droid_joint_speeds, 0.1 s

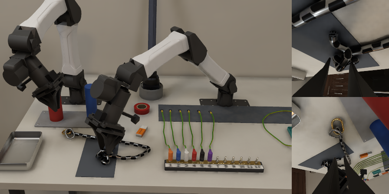R joints -18 1 108 80 57 -90, 306 -319 110, 5 56 -83, -94 31 15, 13. L joints 51 49 59 38 92 2, 424 -138 33, 38 -41 -83, 74 67 0, 34. Camera 1322 -1 710, -88 -1 -48, -2 100 1

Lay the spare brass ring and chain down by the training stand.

[0.00, 0.00, 0.00, 0.00, 0.00, 0.00, 0.83, 0.00, -0.35, 0.45, 0.08, 0.00, 0.00, 0.55]
